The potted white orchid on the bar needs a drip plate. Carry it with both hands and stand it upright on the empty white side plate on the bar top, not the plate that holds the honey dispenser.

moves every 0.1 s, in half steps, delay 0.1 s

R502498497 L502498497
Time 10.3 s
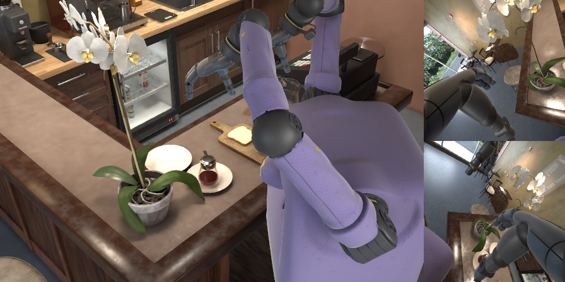C537 R534660544500600500400500501082t517489604i526592607m507592607e587643609 L496655505500600500600500500082t517511604i526408607m507408607e527636433

R502500497 L502500497
R502506497e503508500 L504506495e490518503
R505516496e504518498 L504516495e485534503
R504524495e504528498 L504526498e484544505
R502532497e502534497 L504532498e485548506
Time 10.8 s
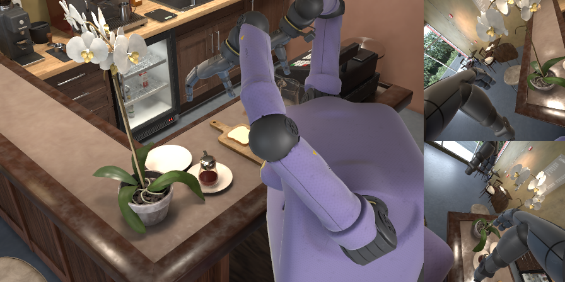C537 R534662544500600500400500501082t517489604i526592607m507592607e588645609 L496657505500600500600500500082t517511604i526408607m507408607e525640433

R502540497e503540500 L502540497e485554503
R504548498e502544501 L502548497e483556502
R505548496e502542501 L505548496e483556502
R504540495e500540500 L505542496e488550503
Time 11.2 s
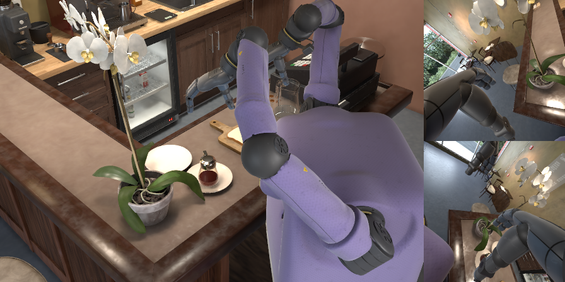C537 R534672544500600500400500501082t517489604i526592607m507592607e588653609 L496666505500600500600500500082t517511604i526408607m507408607e522651434

R502536497e500538500 L502538497e492548504
R502534497e501538498 L502534497e495544504
R502536497e500540500 L502536497e495546504
R502540497e498542499 L502540497e492550504
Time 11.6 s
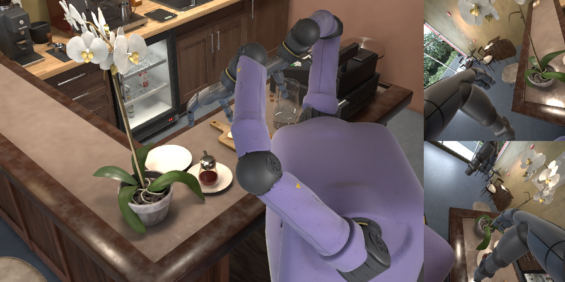C537 R534681544500600500400500501082t517489604i526592607m507592607e589662609 L496675505500600500600500500082t517511604i526408607m507408607e520662435

R502538497e498542499 L502538497e494548505
R502538497e500542500 L502538497e495548504
R505540496e500542500 L504540495e492550504
R505538496e498542499 L505538496e492548504
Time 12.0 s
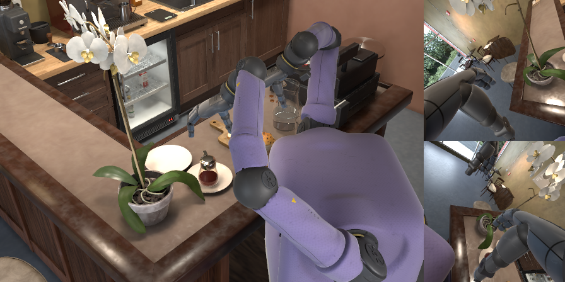C537 R534690544500600500400500501082t517489604i526592607m507592607e588671609 L496684505500600500600500500082t517511604i526408607m507408607e518672436

R502538497e497542500 L504538498e492548504
R502538497e498540499 L502538497e494546505
R502540497e498542499 L502540497e493546502
R502540497e497542500 L502540497e493546502
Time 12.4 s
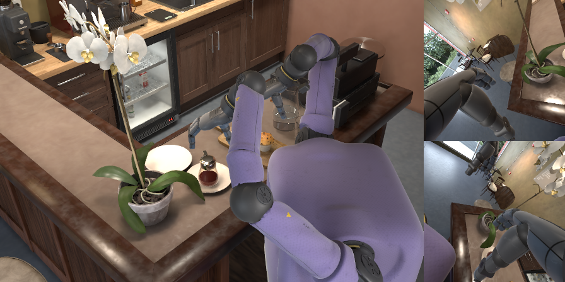C537 R534698544500600500400500501082t517489604i526592607m507592607e588681609 L496693505500600500600500500082t517511604i526408607m507408607e517683436

R502540497e497542500 L502540497e493544502
R504538498e497542500 L502538497e496540502
R504536498e497542500 L504538498e497538500
R502534497e498540499 L504536498e497538500
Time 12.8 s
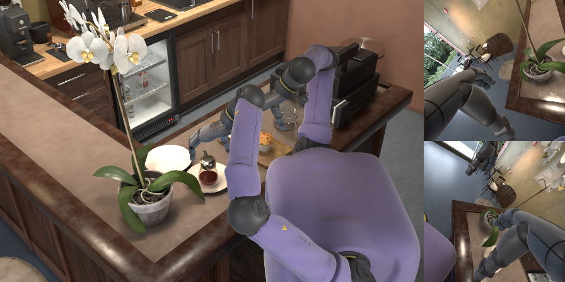C537 R534709544500600500400500501082t517489604i526592607m507592607e588690609 L496703505500600500600500500082t517511604i526408607m507408607e516693437

R502536497e497540498 L502536497e497538500
R502538497e496542499 L502538497e497538498
R502540497e496542502 L502540497e496540499
R502538497e497542500 L504536495e496538499
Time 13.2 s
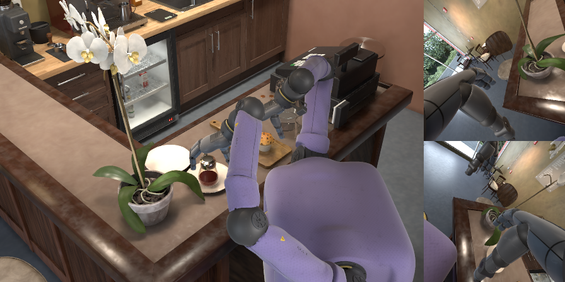C537 R534716544500600500400500501082t517489604i526592607m507592607e587699609 L496711505500600500600500500082t517511604i526408607m507408607e515701436

R504534498e496540499 L505532496e500536500
R505526496e495538496 L505526496e502532501
R505516496e498528496 L504518498e500524503
R504508498e500514497 L504508498e500512503
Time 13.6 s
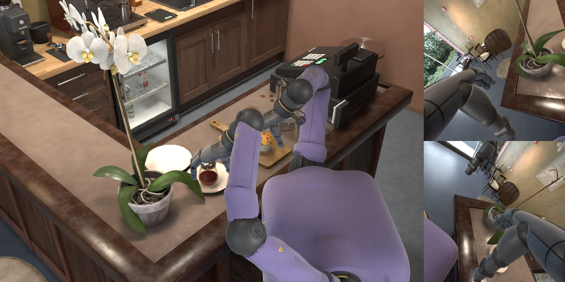C537 R534725544500600500400500501082t517489604i526592607m507592607e587708609 L496719505500600500600500500082t517511604i526408607m507408607e515709436

hold
hold
hold
hold
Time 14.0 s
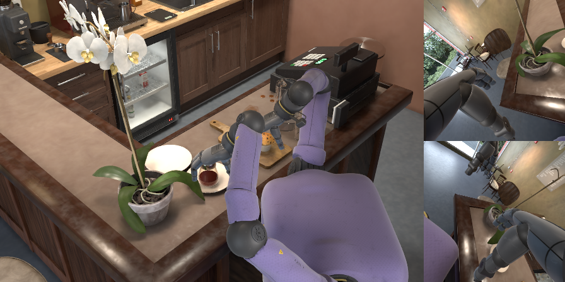C537 R534726544500600500400500501082t517489604i526592607m507592607e587710608 L496720505500600500600500500082t517511604i526408607m507408607e515710437

hold
hold
R502500494498500499500
R503502490494502498500
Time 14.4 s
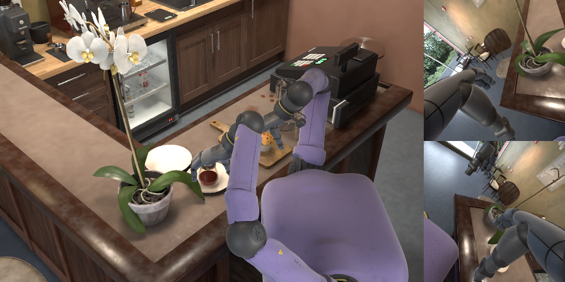C537 R534726544500600500400500501082t517489604i526592607m507592607e587710608 L496721505500600500600500500082t517511604i526408607m507408607e515710437

R501506486489502494500
R502508481482502491500
R500510477476504489500e479508511 L502498497
R501510473471506485500e473510515
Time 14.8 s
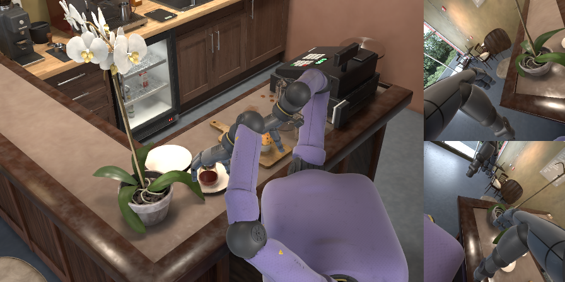C537 R534728541505600491400505502082t517489604i526592607m507592607e586711609 L496721505500600500600500500082t517511604i526408607m507408607e515710437

R502510468467508480500e473508512
R503510464463510476500e473512515
R505510461460514474500e471514515
R506508459456516469500e469518517
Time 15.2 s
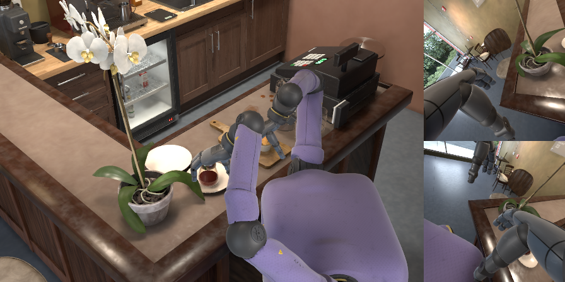C537 R534730535515594470402517505082t517489604i526592607m507592607e580713612 L496721505500600500600500500082t517511604i526408607m507408607e515710437

R505502458452518461500e467520517
R503498460450522454500e465524519
R502494461449526448500e466526522
R501488463448528442500e466530522
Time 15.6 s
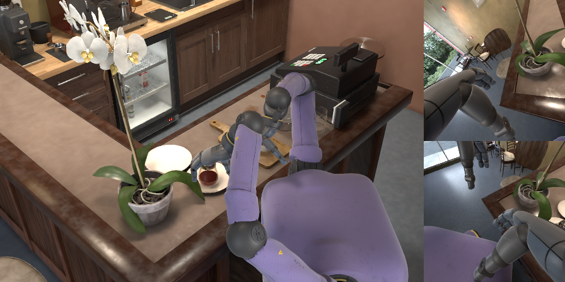C537 R535731525534567434413550506082t517489604i526592607m507592607e573717616 L496721505500600500600500500082t517511604i526408607m507408607e515710437

R498482466449530435500e466534522
R494476472448532427500e468538521
R486470479447534421500e471542521
R477466484448536414500e475542519
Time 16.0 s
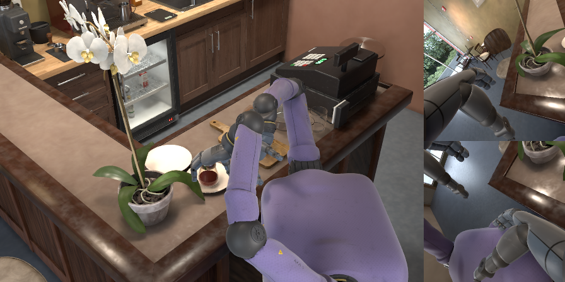C537 R534726517536517408448585495082t517489604i526592607m507592607e566724620 L496721505500600500600500500082t517511604i526408607m507408607e515710437

R466462492448536407500e477544517
R453458502446536400500e481544515
R437452512444536393500e485544516
R421450527442534389500e487540513
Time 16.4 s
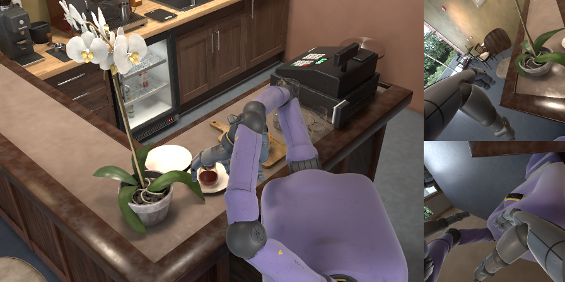C537 R525717516501463407509593463082t517489604i526592607m507592607e561734624 L496721505500600500600500500082t517511604i526408607m507408607e515710437

R406452543437534385500e490542513
R394458559431534383500
R385470573428532387500
R385482583429532392500
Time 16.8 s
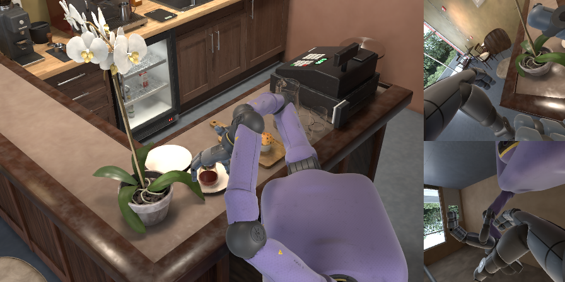C537 R502707526438451438553532421082t517489604i526592607m507592607e559742627 L496721505500600500600500500082t517511604i526408607m507408607e515710437

R389498591429530395500
R399512594427528401500
R411528596428528407500
R424540595430528411500
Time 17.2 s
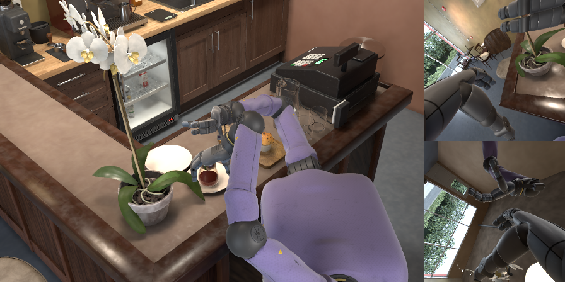C537 R479707544405488470532459415082t517489604i526592607m507592607e559747628 L496721505500600500600500500082t517511604i526408607m507408607e515710437

R440548588432526415500
R453558577433524420500
R466562567435524424500
R479564560439522428500
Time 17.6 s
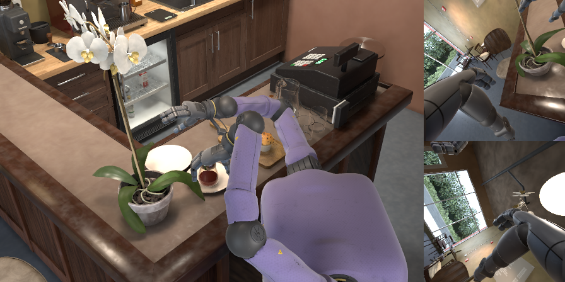C537 R462719565411541481473418450082t517489604i526592607m507592607e560750629 L496721505500600500600500500082t517511604i526408607m507408607e515710437

R491564548444520432500
R499560540448520437500
R506556532451518442500
R510550526458516447500e496512502
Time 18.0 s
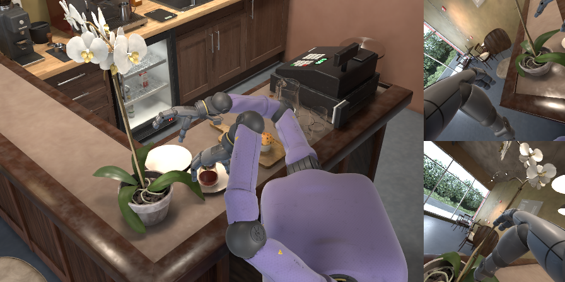C537 R459737579442573465422438499082t517489604i526592607m507592607e561751629 L496721505500600500600500500082t517511604i526408607m507408607e515710437

R515544519464516452500
R517538513467514457500
R517528511471512462500
R517524508474510468500
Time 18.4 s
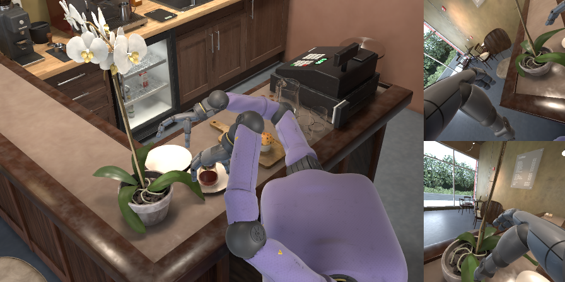C537 R461747583463578449407470521082t517489604i526592607m507592607e561754629 L496721505500600500600500500082t517511604i526408607m507408607e515710436

R516518505480508474500
R516512502486504479500
R513508500491502485500
R507504498495502491500
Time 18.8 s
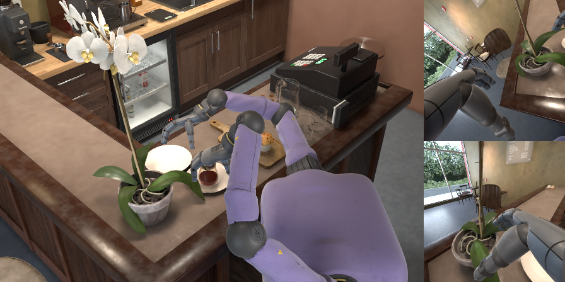C537 R465752585478574436405499531082t517489604i526592607m507592607e561754629 L496721505500600500600500500082t517511604i526408607m507408607e515710437

hold
hold
hold
hold
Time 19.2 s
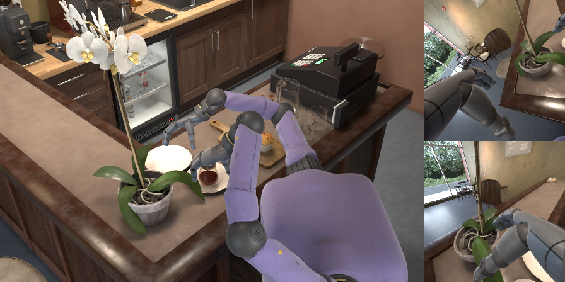C537 R466753585481573434405504532082t517489604i526592607m507592607e561754629 L496721505500600500600500500082t517511604i526408607m507408607e515710437

R504496498
R505494496
hold
R504496495
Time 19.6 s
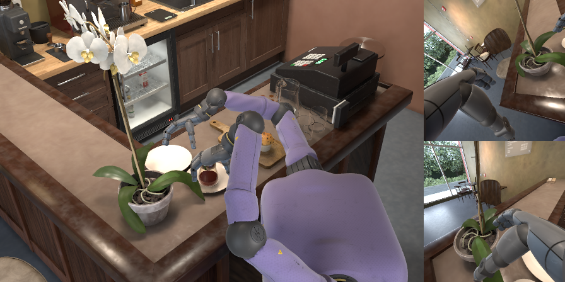C537 R466753585481573435405503532082t517489604i526592607m507592607e561754629 L496721505500600500600500500082t517511604i526408607m507408607e515710437

hold
hold
R500506500 L496512502508498499500e495502491
R495516504 L488530506514496498500e490506477
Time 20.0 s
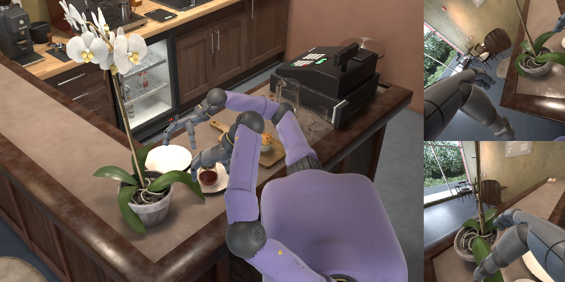C537 R466753585480573435405503532082t517489604i526592607m507592607e561754629 L496721505500600500600500500082t517511604i526408607m507408607e515710437

R491528508499498502500 L480546510521496496500e482514471
R487534513 L475556516528494496500e471532472
R487540517498498499500 L470564520532492494500e461548475
R488544519498498499500 L467568523535492494500
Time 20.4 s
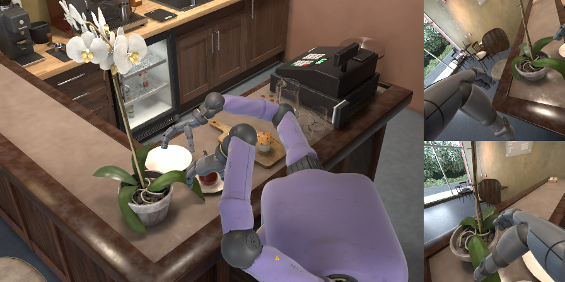C537 R464758587481573434405503531082t517489604i526592607m507592607e562756630 L492729508502599512600498502082t517511604i526408607m507408607e511714431

R487544520497498500500 L464570523536492495500
R487544520 L467572523536492495500
R488544519499498502500 L467574523535492494500
R487546517 L467574523535492494500
